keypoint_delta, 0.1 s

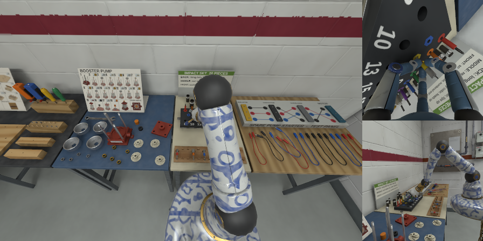R 100 670 610, -7 67 74, -8 -74 67, 9, tips 0 -11 146, 12 7 147, -12 7 146. Base. Camera 727, 0 78 63, 100 0 0

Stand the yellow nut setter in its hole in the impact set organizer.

R500504500499494506501507494t500501499i494499497m506498498 B500500500
